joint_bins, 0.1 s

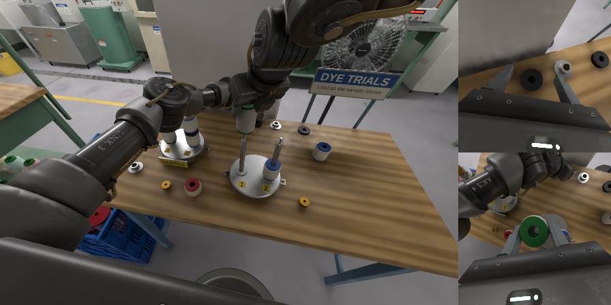R joints 133 4 -105 109 -58 8 -10, 503 41 299, 43 25 -87, 50 -87 0, 51. L joints 88 0 -116 42 -27 2 -67, 815 11 56, 61 -36 -71, -51 -86 0, 84. Torso joints 665. Base. Head 11 49. Camera 128 14 558, 65 12 -75, 19 -98 0

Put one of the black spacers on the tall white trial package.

128 128 128 128 128 128 128 111 128 128 128 127 128 128 128 194 128 128 128 128 128 128
